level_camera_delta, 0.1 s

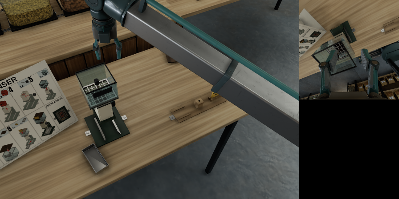R -132 601 653, -1 100 2, 100 1 7, 55. Base. Camera 1750, 1 79 61, 100 -1 0

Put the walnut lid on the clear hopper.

R542519554503491500499 B500500500
